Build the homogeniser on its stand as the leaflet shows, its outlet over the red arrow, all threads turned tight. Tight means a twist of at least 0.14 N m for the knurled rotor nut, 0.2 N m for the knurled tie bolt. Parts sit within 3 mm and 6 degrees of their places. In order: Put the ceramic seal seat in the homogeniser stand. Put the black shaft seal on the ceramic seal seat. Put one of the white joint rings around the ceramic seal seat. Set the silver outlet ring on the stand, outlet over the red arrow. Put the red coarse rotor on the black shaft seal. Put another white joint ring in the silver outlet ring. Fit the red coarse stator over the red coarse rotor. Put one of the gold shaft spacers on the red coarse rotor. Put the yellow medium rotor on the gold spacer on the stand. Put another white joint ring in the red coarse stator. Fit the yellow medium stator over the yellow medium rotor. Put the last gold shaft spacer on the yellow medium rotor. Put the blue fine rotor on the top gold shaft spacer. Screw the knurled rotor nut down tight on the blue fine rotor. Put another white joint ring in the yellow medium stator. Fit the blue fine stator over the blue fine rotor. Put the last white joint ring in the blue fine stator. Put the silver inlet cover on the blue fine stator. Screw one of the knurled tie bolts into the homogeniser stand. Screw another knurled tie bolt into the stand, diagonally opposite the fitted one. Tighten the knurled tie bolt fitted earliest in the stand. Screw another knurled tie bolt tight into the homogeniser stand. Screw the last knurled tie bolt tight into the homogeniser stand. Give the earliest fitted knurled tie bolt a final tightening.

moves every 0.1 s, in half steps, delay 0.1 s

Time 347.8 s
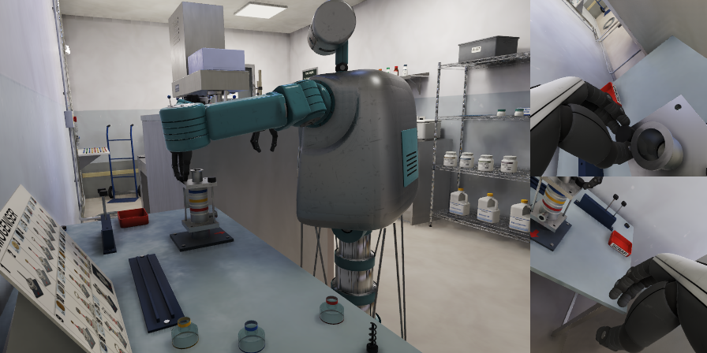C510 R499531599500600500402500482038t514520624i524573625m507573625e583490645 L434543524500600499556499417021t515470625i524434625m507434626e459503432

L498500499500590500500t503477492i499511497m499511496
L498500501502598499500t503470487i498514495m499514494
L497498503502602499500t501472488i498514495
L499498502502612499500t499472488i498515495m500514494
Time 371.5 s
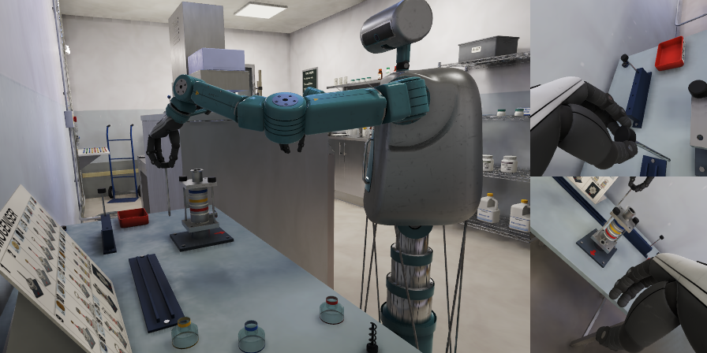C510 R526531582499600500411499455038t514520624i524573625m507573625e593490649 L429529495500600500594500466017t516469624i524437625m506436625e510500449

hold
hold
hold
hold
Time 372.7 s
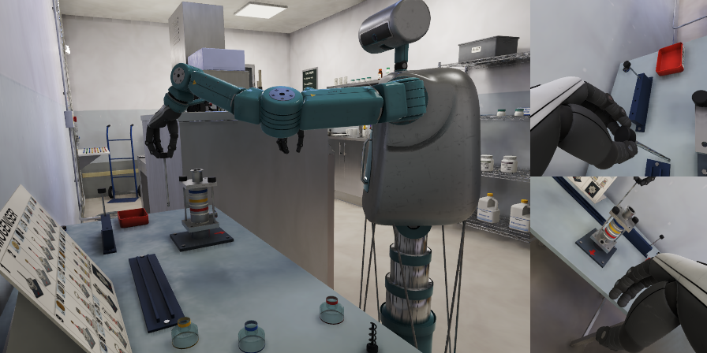C510 R525531582500600500411500455038t514520624i524573625m507573625e593490649 L429516497500600500592500460017t516469624i524437625m506436625e509492452

L534418555500550500500
L537444558500552500500
L534470555500548500500
L526488540500538500500
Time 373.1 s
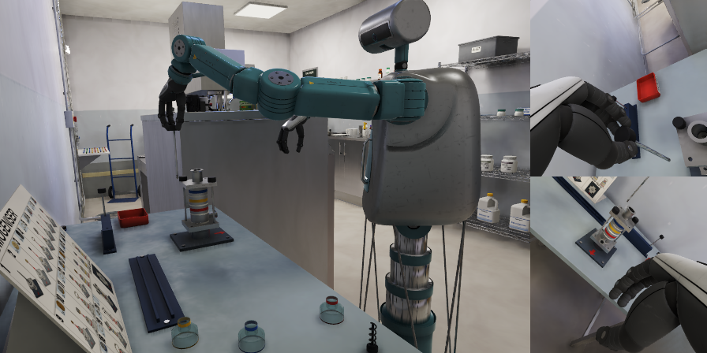C510 R525531582500600500411500455038t514520624i524573625m507573625e593490649 L436501507500600500573500432017t516469624i524437625m506436625e508485459

L518496526500526500500
L508498514500512500500
L502500506500504500500
hold
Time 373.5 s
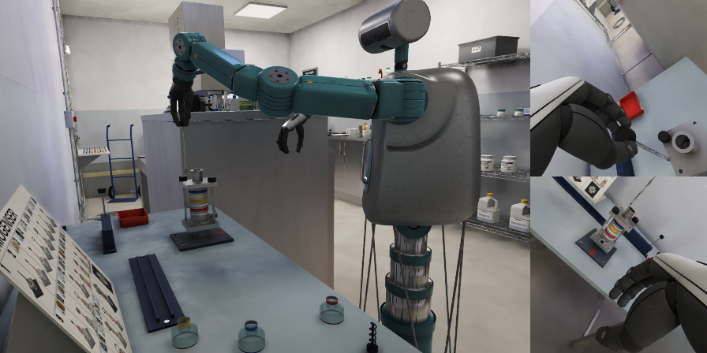C510 R525531582500600500411500455038t514520624i524573625m507573625e593490649 L440501512500600500561500421017t516469624i524437625m506436625e508484461

L500500500
hold
L505504495
L508514485502500499500
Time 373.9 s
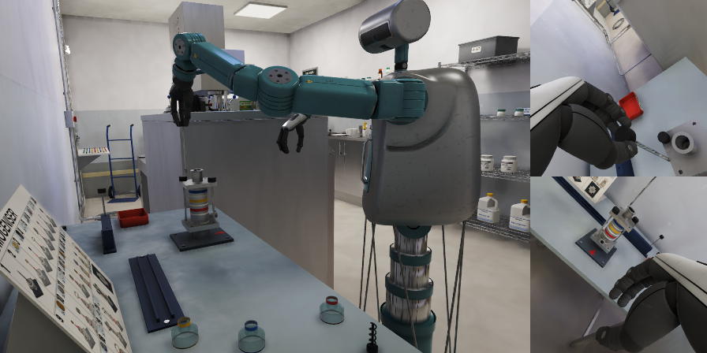C510 R525531582500600500411500455038t514520624i524573625m507573625e593490649 L440501512500600500561500421017t516469624i524437625m506436625e508484461

L510520478
L510522478502500499500
L508518485502500499500
L504516493
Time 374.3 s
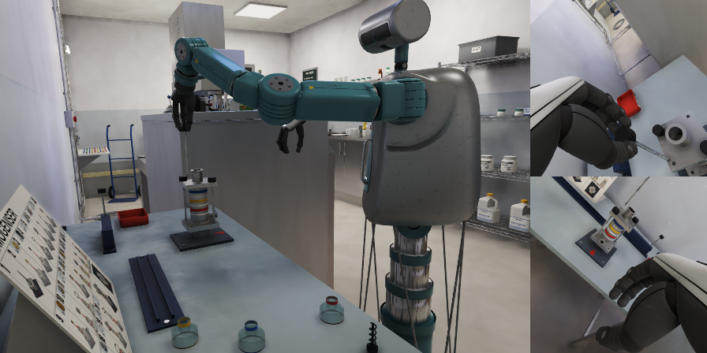C510 R525531582500600500411499455038t514520624i524573625m507573625e593490649 L442505508500600501561501421017t516469624i524437625m506436625e508490454

L501516498
L500516500
L500516500
L500516500
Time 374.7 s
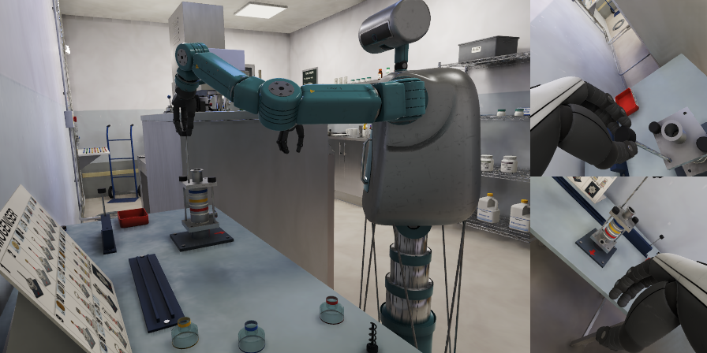C510 R525531582500600500411500455038t514520624i524573625m507573625e593490649 L442508508500600502561501421017t516469624i524437625m506436625e509492453

L500512500
L500506500
hold
hold
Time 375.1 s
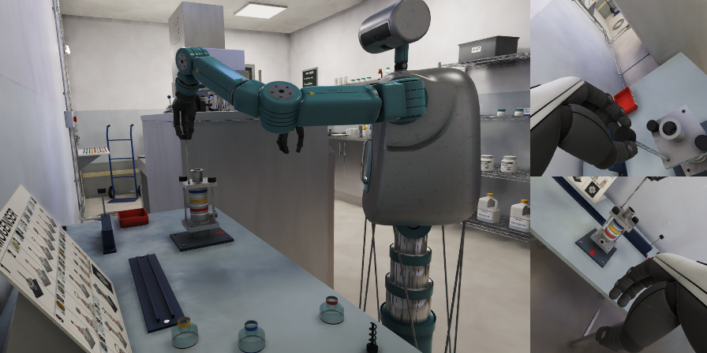C510 R525531582500600500411500455038t514520624i524573625m507573625e593490649 L442510508500600502561501421017t516469624i524437625m506436625e509493453

L500524500e503508489
L500550500
L499574498
L499586498
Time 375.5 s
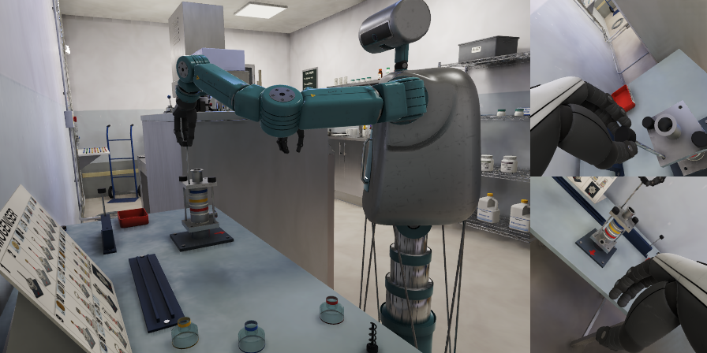C510 R525531582500600500411499455038t514520624i524573625m507573625e593489649 L442517508500600502561501421017t516469624i524437625m506436625e509496451

L500590500
L500586500
L499570498
L499550498
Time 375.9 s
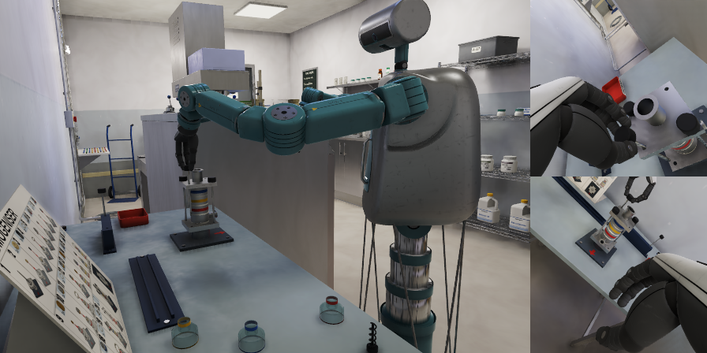C510 R525531582500600500411500455038t514520624i524573625m507573625e593490649 L442537508500600502561501421017t516469624i524437625m506436625e511507448

L500526500
hold
hold
hold
L500506500
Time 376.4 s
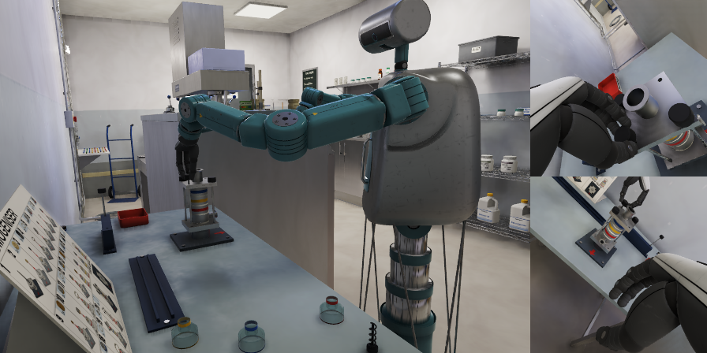C510 R525531582500600500411500455038t514520624i524573625m507573625e593489649 L442540508500600502561501421017t516469624i524437625m506436625e512509447

L500510500
L500512500
L500512500
hold
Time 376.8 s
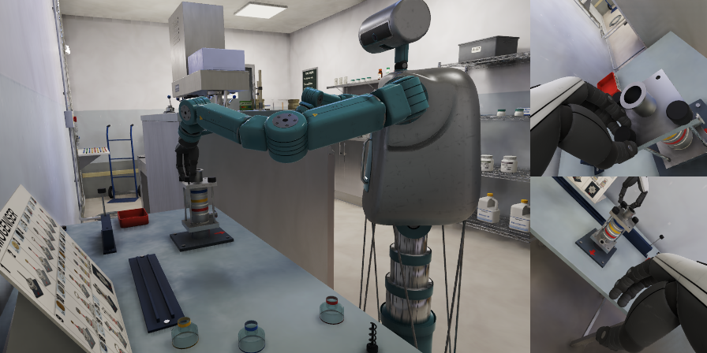C510 R525531582500600500411500455038t514520624i524573625m507573625e593489649 L442542508500600502561501421017t516469624i524437625m506436625e512510447

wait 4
Lt500494498i499501499m500504498
Lt499500500i500501500m500501500
Lt500501500i500499500m500499500
Lt500501500i500498500m500498500
Lt500502500i500497500m500498500
Lm500498500
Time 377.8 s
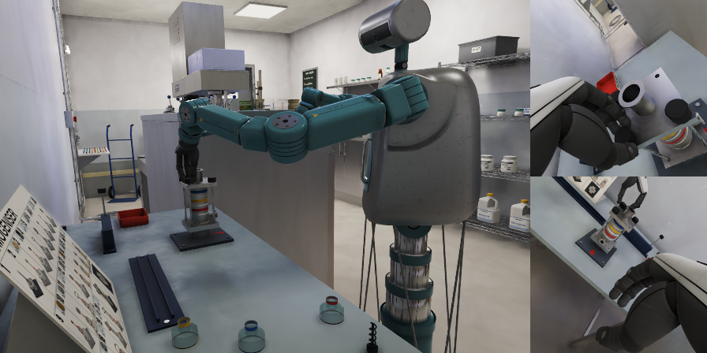C510 R525531582500600500411500455038t514520624i524573625m507573625e593489649 L442543508500600502561501421021t515471624i524436625m506434625e512510447

hold
Lt500501500
L498502501500478500500m500501500
L498504501498438499500m500501500
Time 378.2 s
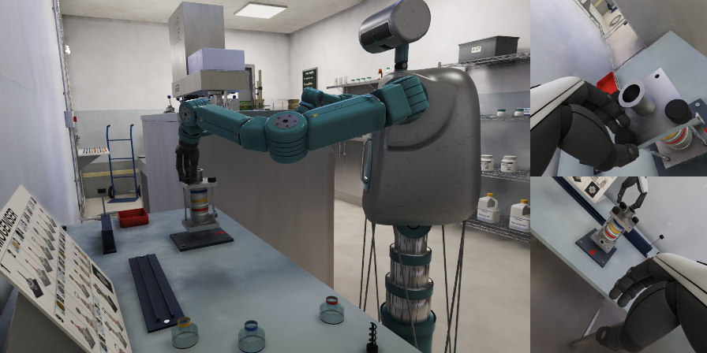C510 R525531582500600500411500455038t514520624i524573625m507573625e593489649 L442543508500600502565501424024t515473624i524434625m506433625e512511447

L500506500496406499500
L500504500498392501500
L499502502500388500500
L499500502500386500500
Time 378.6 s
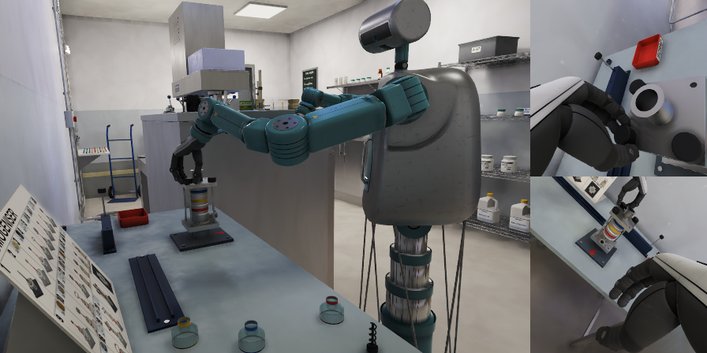C510 R525531582500600500411500455038t514520624i524573625m507573625e593489649 L442543508500600500597500477024t515473624i524434625m506433625e513512447

L501500502500384500500t500496500i499503500m500505500
L500498500498384501500t500495500i499504500
L501500502498420501500i500504500m500505500
L501500502498508501500t501500500m500500499
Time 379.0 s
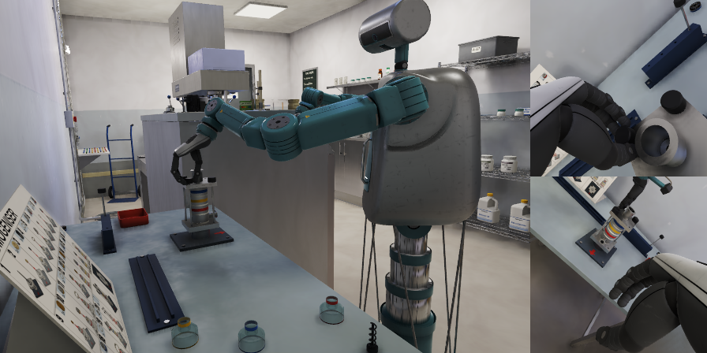C510 R525531582500600500411500455038t514520624i524573625m507573625e593489649 L441543508500600501582500557020t515471625i524436625m506436626e510510468

L502502499499586498500t501491497i499503499m500506497
L501502498500620500500t502479493i498508497m499512495e511512393
L501500498500624500500t502469487i498513495m499516493
L501500498500622500500
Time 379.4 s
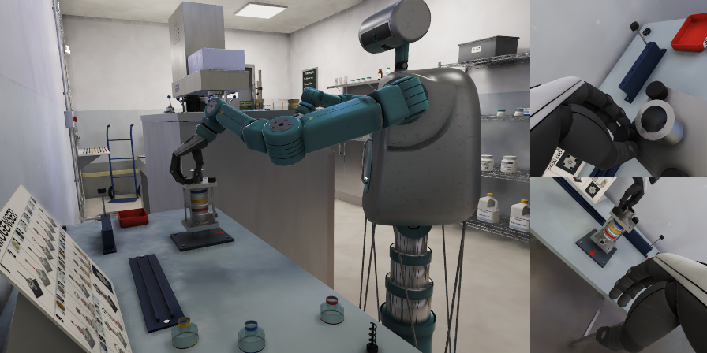C510 R525531582500600500411499455038t514520624i524573625m507573625e593490649 L442543508500600500599500489016t516469624i524438625m506437625e512513451

L499500498502618499500t501481493i499508497m500510496e506482457
L499498498502610499500t500496499i499502499m500502499
L498498499502602499500t500502500i499499500m500499500
L498498501502544499500t499503500i499499500m500499500
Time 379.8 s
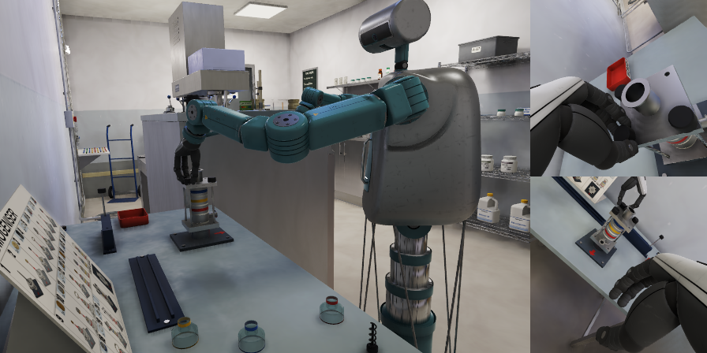C510 R525531582499600500411499455038t514520624i524573625m507573625e593489649 L442543508500600499568499427018t517469624i524437625m506436625e513510446

L501500502502466499500t499502500i500499500m500498500e505520496
L502500499500414500500e510534493
L500500500500396500500i500499500
L498498501500388500500
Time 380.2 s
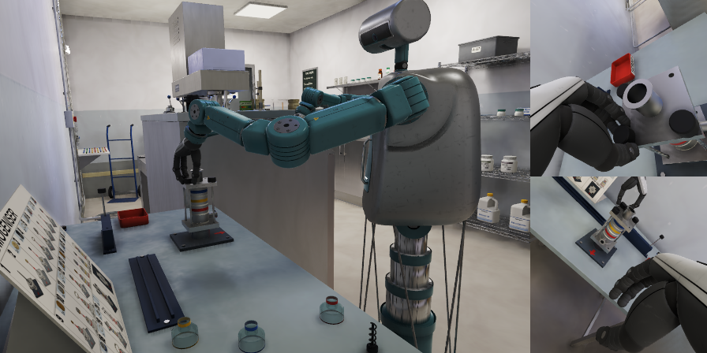C510 R525531582500600500411500455038t514520624i524573625m507573625e593490649 L442543508500600500589500455022t516472624i524435625m506434625e513514448

L498500501500382500500
L499500502500378500500t499498500i500498500m501503500
L499500502498376501500t499496500m501505500
L501500502498390501500t499501500
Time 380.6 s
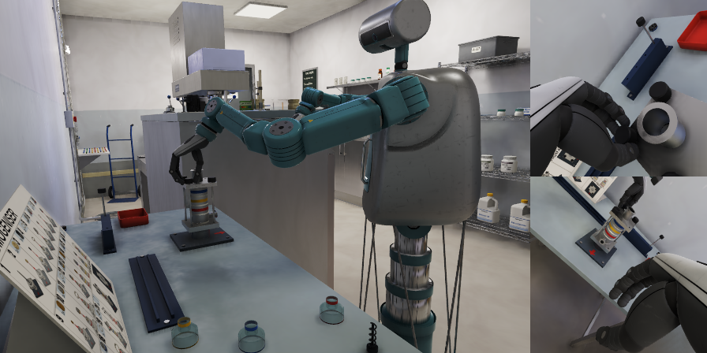C510 R525531582500600500411500455038t514520624i524573625m507573625e593490649 L441543508501600501592499538022t515472624i524433625m506436625e511513463

L501500502498474501500t500496499i500501500m500502499
L502500499498564501500t502484495i499507498m499507496
L503502497500614500500t503474491i499512497m499513494e510514395
L501500498500624500500t502474490i499511497
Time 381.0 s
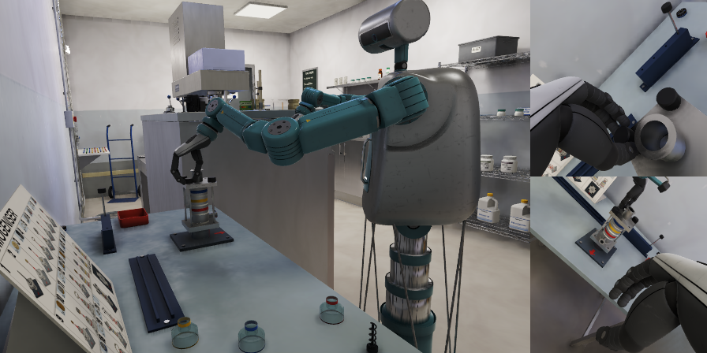C510 R525531582500600500411499455038t514520624i524573625m507573625e593489649 L442543508500600500598500518017t517469623i523436624m506437625e512514458

L499500498500624500500t500473490i499511497m500514494
L498500501500622500500t499479492i498509497m500512495e505486451
L498500499502614499500t500492497i499503499m500505498e495472476
L498500499502608499500t500501500i500499500m499500500
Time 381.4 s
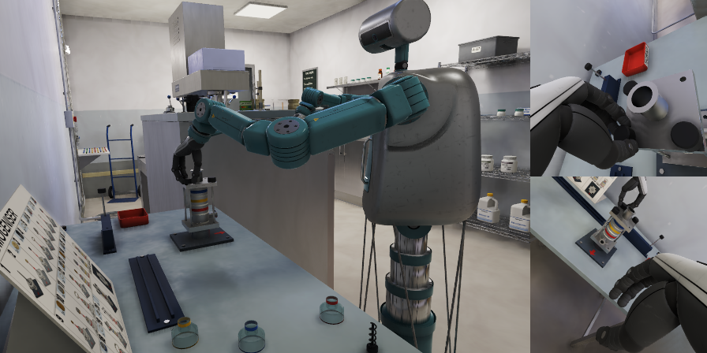C510 R525531582500600500411500455038t514520624i524573625m507573625e593490649 L442543508500600499578499437016t518468624i524437624m506437625e513512447

L498498501502560499500t500501500i500498500m500499500
L501500502502482499500i500499500m500499500e504524507
L500500500500420500500e511540501
L500500500500392500500
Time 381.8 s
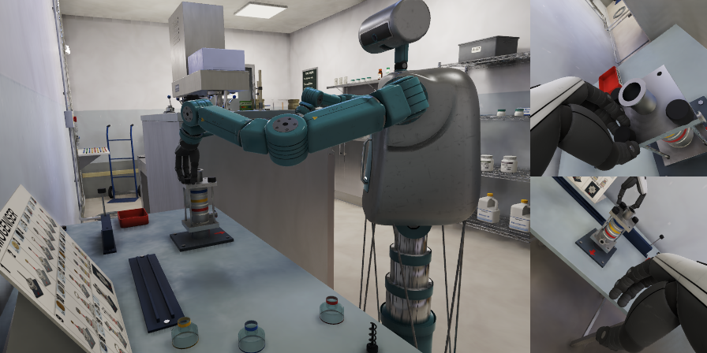C510 R525531582500600500411500455038t514520624i524573625m507573625e593490649 L442543508500600500571499430020t518471624i524435624m506435625e512512448

L499498502500382500500
L499500502500378500500
L499500502501376502500t498496499m501502499
L499500502499374502500t499485496i499505499m500508497
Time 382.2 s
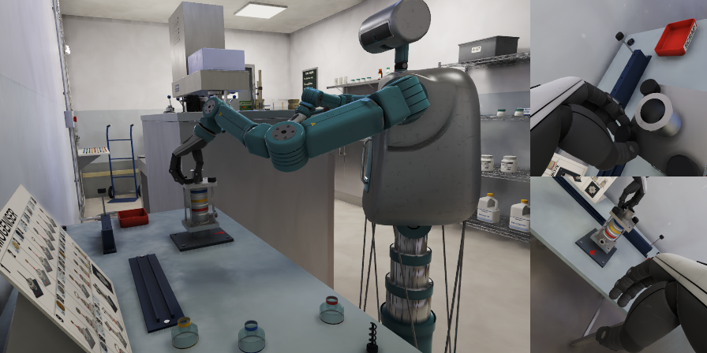C510 R525531582500600500411500455038t514520624i524573625m507573625e593490649 L442543508501600501599499517021t517471624i524435624m506435625e512516458

L499498502498390501500t501474491i498510497m500512495
L500498500498474501500t504471488i498512496m499513494
L499500498498564501500t505471488m499514494e503510437
L499500498500614500500t505472489i499512497
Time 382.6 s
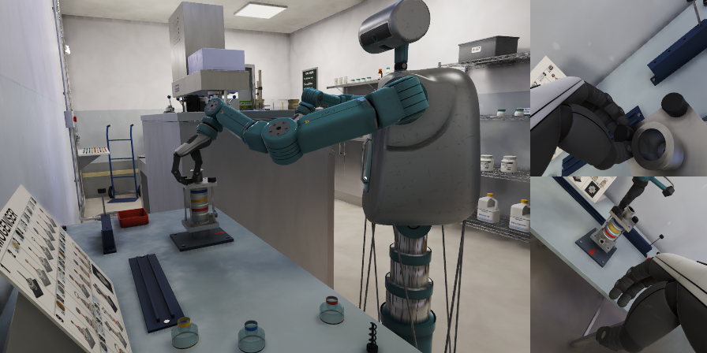C510 R525531582500600500411499455038t514520624i524573625m507573625e593490649 L442543508500600500592500539016t515468623i523436624m505437624e512515464

L499498498500624500500
L498500501500624500500i498512496
L498500501500622500500t501478492i498510497m500510496
L498500501502616499500t500491498i499504499m500504499e497476476
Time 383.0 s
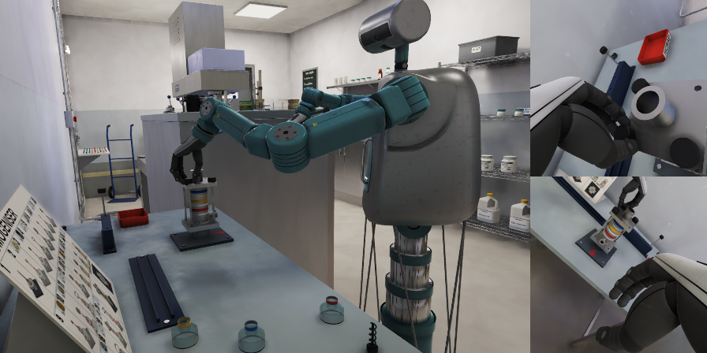C510 R525531582499600500411499455038t514520624i524573625m507573625e593490649 L442543508501600499589499454016t517467624i523436625m505437624e513516449

L498498501502610499500t500501500i501500500m500499500
L499498502502558501500t500501500i501499500e495494518
L499500502501476502500t500501500i500498500m500498500e511536516
L500502500498410501500m500498500
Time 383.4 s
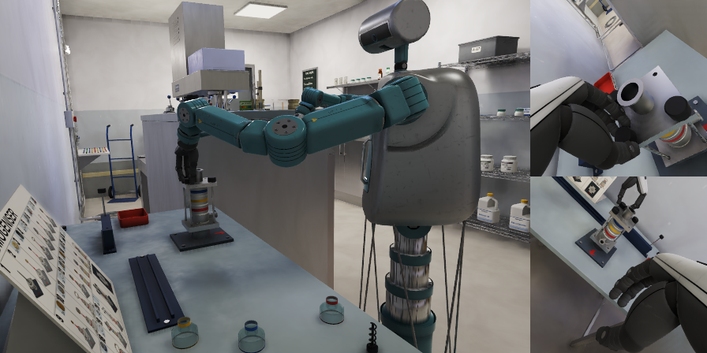C510 R525531582500600500411500455038t514520624i524573625m507573625e593490649 L442543508500600500561500421020t517471624i524436625m505436625e512513450

L500500500500382500500t500499499i499500500e511538516
L498498501501374502500i500502500
L499498502501372502500
L498498501499372502500t498502501m502503501e486484583
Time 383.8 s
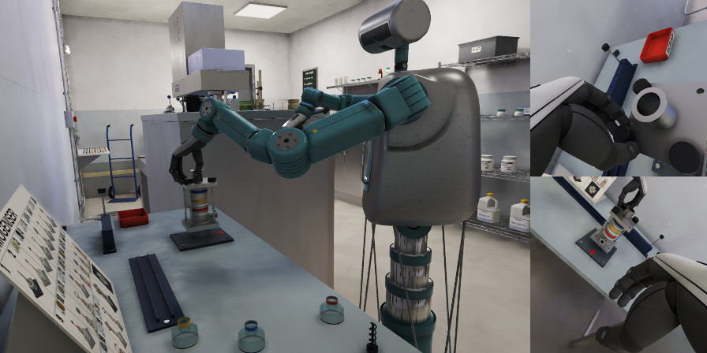C510 R525531582500600500411500455038t514520624i524573625m507573625e593490649 L442544508501600501600499501021t517471624i524435625m505434625e514520458

L498498501499372502500i500503501
L499496498497410503500t498498500i500501500m501501500
L502498499497502503500t501485496i499506498m500505497
L501498498499582502500t502474491i498511496m499511494
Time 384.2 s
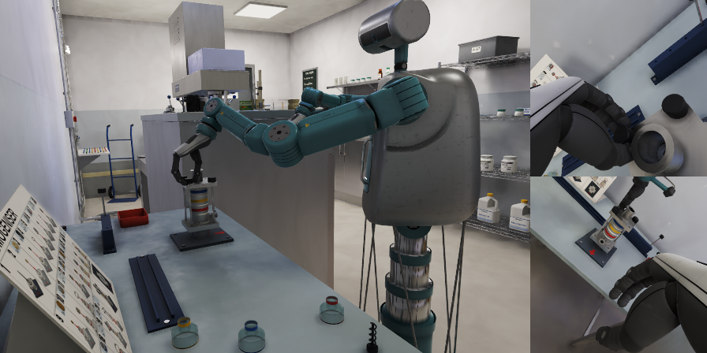C510 R525531582500600500411500455038t514520624i524573625m507573625e593490649 L441543508501600501583499555021t515471624i524436626m506435626e512516472

L501498496501616502500t503473488i498513495m499513493e511518399
L499496496501604502500t502472489i498515495m499515494
L499496496501560502500t501473489
Lt500474489
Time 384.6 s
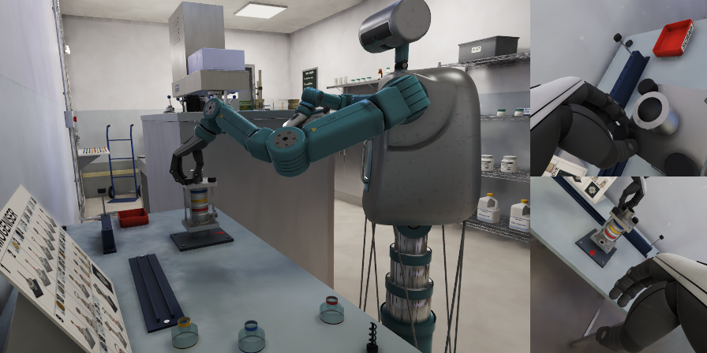C510 R525531582499600500411499455038t514520624i524573625m507573625e593489649 L442544508500600500599500487015t518468624i524438625m505437625e514519456

L498496499
hold
L498496499500502500500
L498498499500540500500t499474489i497513495m501513494
L498498499500588500500t498478491i498511496m500511495
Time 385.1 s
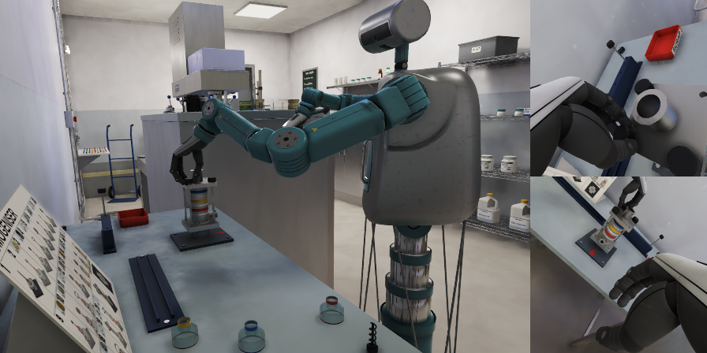C510 R525531582500600500411500455038t514520624i524573625m507573625e593489649 L442544508500600500599500483015t518468624i524438625m505437625e514519454

L499498496500610500500t499490497i499505499m500505498
L497498497501612502500t501500500i501500500m499500500e485464500
L498496499502562501500t500501500i500499500m500499500e491482511
L498498499502476499500t500501500i500498500m500498500
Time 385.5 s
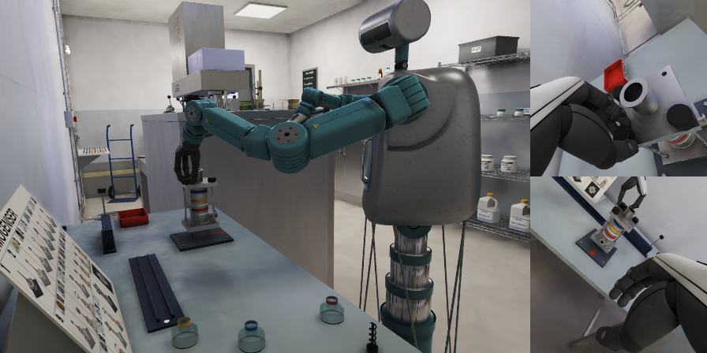C510 R525531582500600500411500455038t514520624i524573625m507573625e593490649 L442543508500600500560500420018t519470624i525437625m505436625e513515452

L500500500500412500500t499501500i500498500m500497500
L500500500498384501500i500498500e507528510
L501500502500376500500m500499500
L499500502500374500500
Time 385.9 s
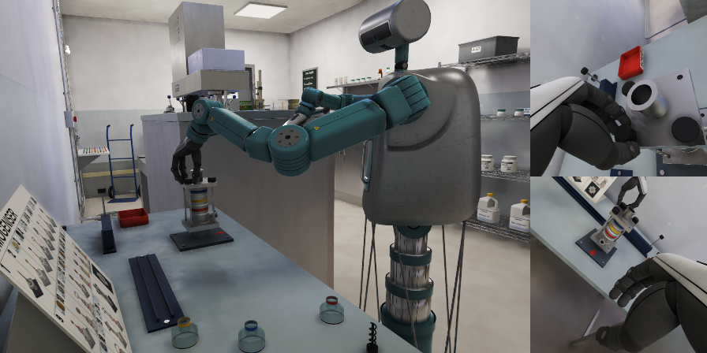C510 R525531582500600500411500455038t514520624i524573625m507573625e593490649 L442543507501600500595499468022t518471624i525434625m505433625e514520454

L499498502501376502500t497496500i499504500m501504500
L501498502498376501500t497500500
L501500502498412501500t498500500i500505500m501505500
L501500502498502501500t500498500i500501500m501502500
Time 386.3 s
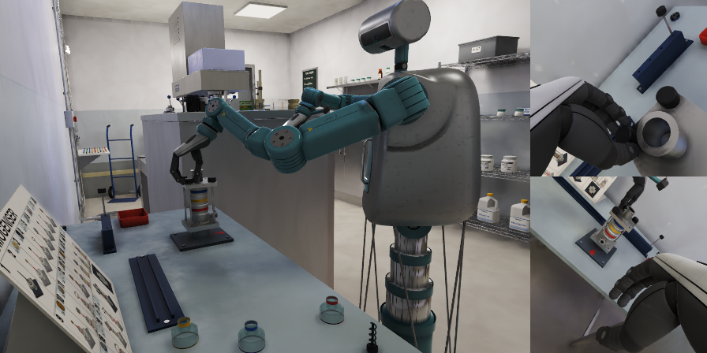C510 R525531582500600500411500455038t514520624i524573625m507573625e593490649 L441543508500600501590499544020t515472625i524436625m506436625e512518468

L502502499498584499500t502488497i499504499m500504498e506518426
L503502497498620499500t502477492i498509496m500510495
L501502498500626500500t503469487i497515494m499514493
L499500498500626500500t501471488
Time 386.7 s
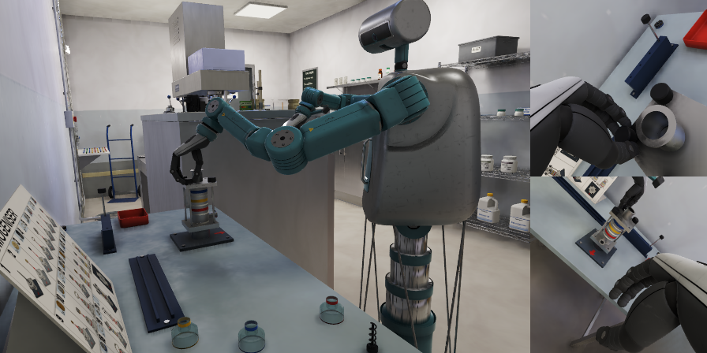C510 R525531582499600500411499455038t514520624i524573625m507573625e593489649 L442543508500600500599500511017t517469624i524438625m506437625e513520460

L499500498502622499500t500483494i499509497m500508497
L499500498502616499500t500498500i500501500m500501500e489468484
L498498499502596499500t500501500i500499500m500499500
L498498501502522499500t500502500i500498500m500498500e498500509
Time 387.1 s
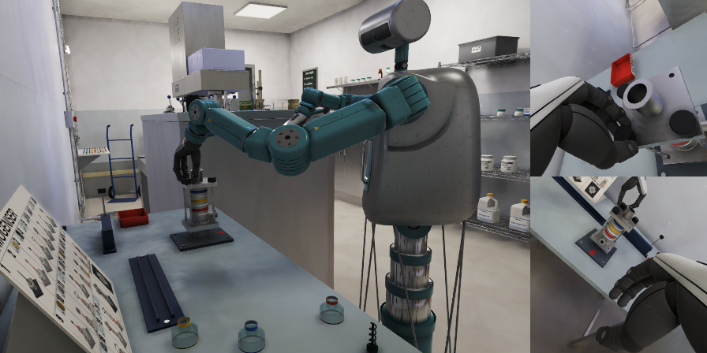C510 R525531582500600500411500455038t514520624i524573625m507573625e593490649 L442543508500600499566500425018t517470624i524437625m506436625e513515452

L500500500500440500500t499502500i500498500m500498500
L502500499500394500500
L501500502500380500500m500499500
L499500502500376500500
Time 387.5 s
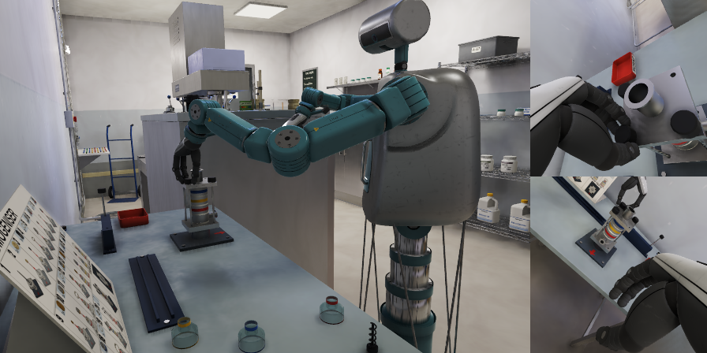C510 R525531582500600500411500455038t514520624i524573625m507573625e593490649 L442543507500600499586499448022t517472624i524434625m506434625e514519451

L499500502500374500500t498498500i500502500m500502500
L499500502501374502500t498495500i500505500m500505500
L501498502498380501500i500505500
L501500502498454501500t500500499i500505500m500502500
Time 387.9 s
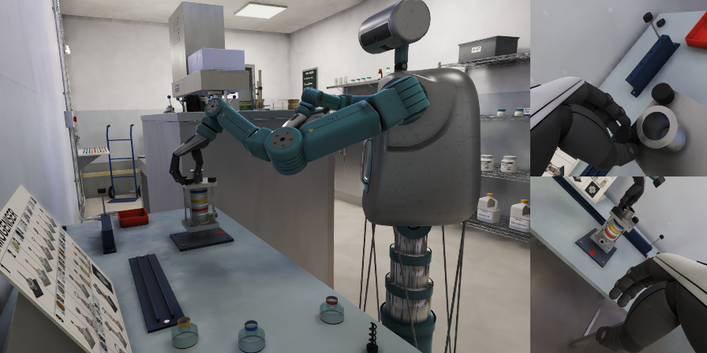C510 R525531582500600500411500455038t514520624i524573625m507573625e593490649 L441543508500600501590500544020t514471625i524437626m506436626e512517471

L501500502498550501500t502489497i499504499m500504498
L501502498500610500500t503479493i498509496m500510495
L503500497499624498500t504471489i497512495m500514493
L501500498499626498500t502472489i497513495e508498419
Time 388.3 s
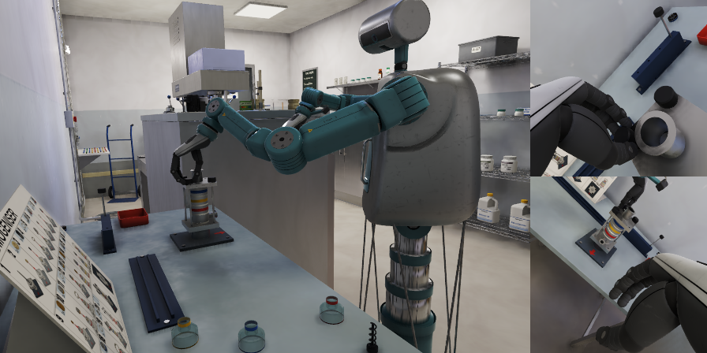C510 R525531582499600500411499455038t514520624i524573625m507573625e593490649 L442543508500600500599500511016t516469624i524438625m506437625e514521459

L499500498500626500500t501476491i498512496m499513495
L499498498502620499500t500490497i499505498m499505498
L498498499502612499500t500501500i501500500m500499500
L498498501502562499500t500502500i500499500
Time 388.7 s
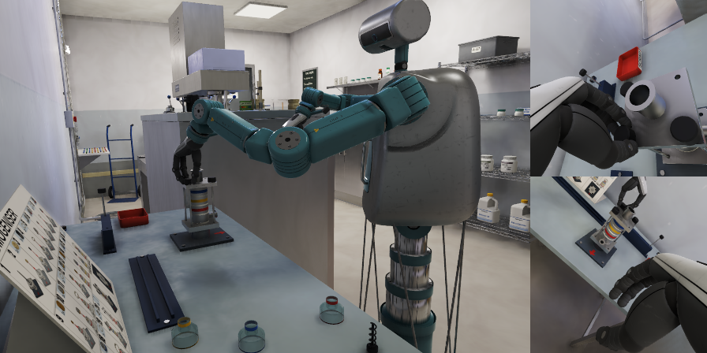C510 R525531582499600500411499455038t514520624i524573625m507573625e593490649 L442543508500600499572499431017t517469624i524437625m506436625e513517452

L500500500502474499500t499502500i500498500m501498500e508520506
L500500500502408499500t499501500i500498500m500498500
L500500500501380502500i500498500m500498500
L501500502500376500500
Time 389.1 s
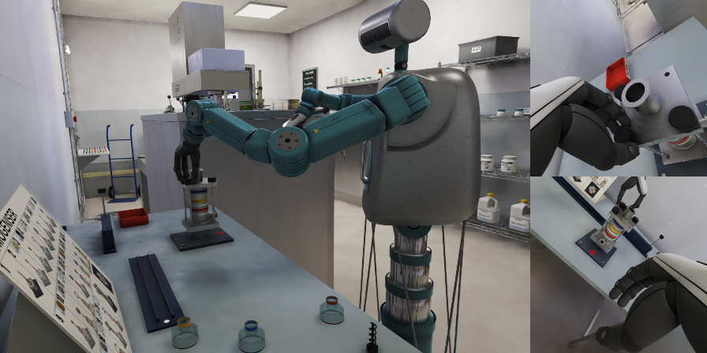C510 R525531582500600500411500455038t514520624i524573625m507573625e593489649 L442543508501600500581499441022t517471624i524435625m506434625e514520453

L499500502500376500500
L499498502500374500500t499495500i499505500m500505500e487482585
L499498502498374501500
L501498502498420501500t499500500i500506500m500505500
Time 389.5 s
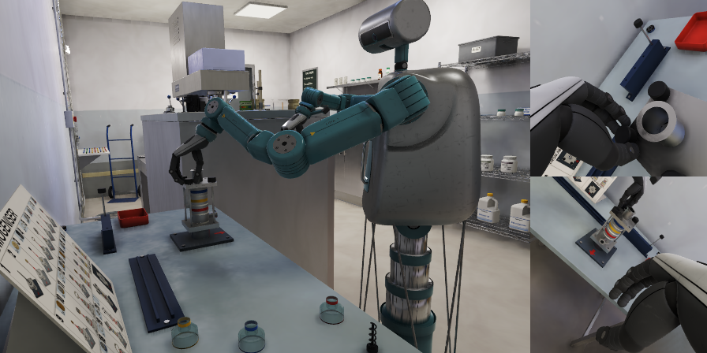C510 R525531582500600500411500455038t514520624i524573625m507573625e593490649 L442543508500600501593499537020t516471625i524436626m506435625e513519470

L501500502498514501500t501494498i500502499m500502499
L502502499498590501500t502483495i499507497m500508496
L503502497500620500500t504473490i498511496m499512494
L501500498499626498500t503470488i497514495m499514493e508504412
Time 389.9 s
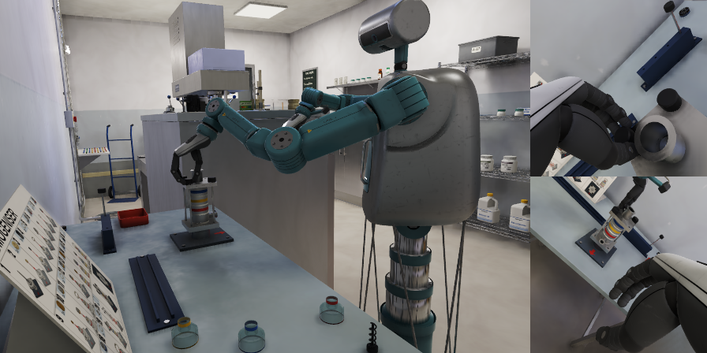C510 R525531582499600500411499455038t514520624i524573625m507573625e593490649 L442543508500600500598500520017t516469624i524438625m506437625e514522461

L499500498499626498500m499515493
L499500498500624500500t500484495i498508498m500508497
L498500499502618499500t500499500i500501500m501501500
L498498499502588499500t500501500i501499500m501499500e485458500
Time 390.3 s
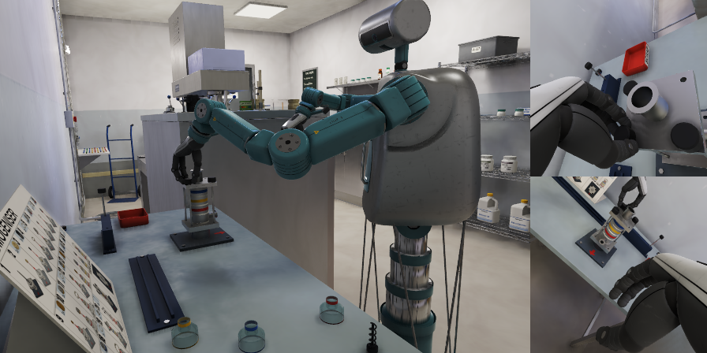C510 R525531582499600500411499455038t514520624i524573625m507573625e593490649 L442543508500600499583499445016t517468624i524438625m506437625e514520453

L498498501502508499500t499502500i501499500m500498500
L500500500502434499500t499501500i500498500m500497500
L502500499500396500500t499501500i500498500
L500500500500384500500
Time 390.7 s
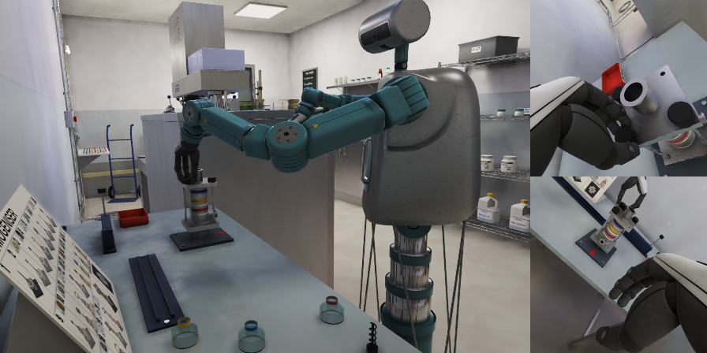C510 R525531582500600500411500455038t514520624i524573625m507573625e593490649 L442543508500600500575499434021t517471624i525436626m506435625e514517451

L499500502500378500500
L499500502501376502500t498498500i499503500m500502500
L499498502501376502500t498495500i499506500m500505500
L501498502500382500500t499499500m500505500
